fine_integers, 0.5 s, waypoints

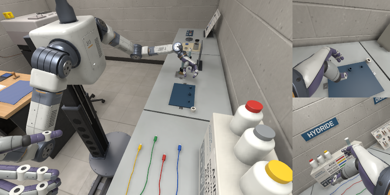R 262 -539 1272, 82 45 -35, 54 -82 21, 96, tips 15 -12 123, 21 106 124, 4 106 125, -13 107 122, -28 104 102. L 659 212 978, -10 -65 -76, -99 15 0, 44, tips 15 -17 124, 23 -77 125, 6 -76 126, -10 -40 66, -21 -39 60. Base. Camera 464 -655 1513, -11 75 -65, 99 9 -6
26190,-53868,127248,-22978,-8752,-16950,9600,1494,-1202,12307,2112,10563,12425,394,10632,12533,-1255,10667,12163,-2810,10437,10222,65918,21240,97831,16496,-19186,6132,4399,1531,-1728,12401,2332,-7654,12549,622,-7601,12574,-985,-4041,6591,-2149,-3930,5959,0,0,0

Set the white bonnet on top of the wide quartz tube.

26182,-53880,127248,-22974,-8752,-16955,9600,1492,-1200,12307,2113,10562,12425,393,10631,12533,-1256,10666,12164,-2810,10436,10223,67189,2150,91394,15359,-18914,6631,4386,1548,-1723,12398,2330,-7673,12551,619,-7620,12579,-985,-4041,6596,-2129,-3932,5970,-5,5,2
